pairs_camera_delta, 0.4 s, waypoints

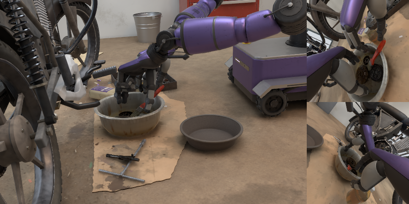R -17 -65 1679, -26 95 20, -61 0 -79, 54, tips 27 41 218, 37 121 219, 7 121 219, -22 123 213, -48 128 191. L -84 4 1540, -18 97 15, 73 24 -64, 135, tips 26 -2 218, 42 -162 219, 11 -163 219, -17 -70 116, -37 -69 104. Camera 701, -6 -93 -37

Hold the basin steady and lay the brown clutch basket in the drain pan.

R: position x=-10 y=+30 z=+4 rotation rx=-0.6 ry=-0.8 rz=+0.3 grip=-10 thumb thumb_x=-1 thumb_y=+5 thumb_z=+0 index index_x=+0 index_y=-6 index_z=+0 middle middle_x=+0 middle_y=-4 middle_z=+0 ring ring_x=+0 ring_y=-7 ring_z=+0 little little_x=+0 little_y=-10 little_z=+0 | L: position x=-40 y=+47 z=+12 rotation rx=+2.9 ry=+6.3 rz=+1.1 grip=+1 thumb thumb_x=+0 thumb_y=+0 thumb_z=+0 index index_x=+0 index_y=+0 index_z=+0 middle middle_x=+0 middle_y=+0 middle_z=+0 ring ring_x=+0 ring_y=+0 ring_z=+0 little little_x=+0 little_y=+0 little_z=+0
